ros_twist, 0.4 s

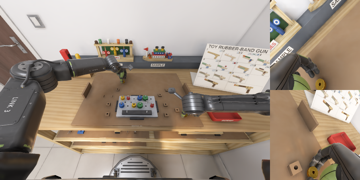R 361 -285 27, -1 0 -100, 56 -83 0, 21, tips 15 29 124, 24 64 125, 6 64 125, -10 43 56, -22 42 51. L 648 93 45, 0 1 -100, -98 21 1, 37, tips 14 -21 124, 24 -73 126, 6 -73 125, -10 -40 66, -22 -39 60. Base. Head 0 46. Camera 104 -1 492, 69 0 -72, 0 -100 0

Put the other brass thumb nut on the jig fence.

right_twist: {linear: {x: 0.000, y: 0.000, z: 0.000}, angular: {x: 0.00, y: 0.00, z: 0.00}}
right_gripper: {position: 0.005}
right_thumb: {thumb_x: 0.000, thumb_y: 0.000, thumb_z: 0.000}
right_index: {index_x: 0.000, index_y: 0.000, index_z: 0.000}
right_middle: {middle_x: 0.000, middle_y: 0.000, middle_z: 0.000}
right_ring: {ring_x: 0.000, ring_y: 0.000, ring_z: 0.000}
right_little: {little_x: 0.000, little_y: 0.000, little_z: 0.000}
left_twist: {linear: {x: -0.003, y: 0.002, z: -0.019}, angular: {x: 0.00, y: 0.00, z: 0.00}}
left_gripper: {position: 0.037}
left_thumb: {thumb_x: 0.000, thumb_y: 0.000, thumb_z: 0.000}
left_index: {index_x: 0.000, index_y: 0.000, index_z: 0.000}
left_middle: {middle_x: 0.000, middle_y: 0.000, middle_z: 0.000}
left_ring: {ring_x: 0.000, ring_y: 0.000, ring_z: 0.000}
left_little: {little_x: 0.000, little_y: 0.000, little_z: 0.000}
cmd_vel: {linear: {x: 0.000, y: 0.000}, angular: {z: 0.000}}
head: {pan: 0.00, tilt: 0.00}
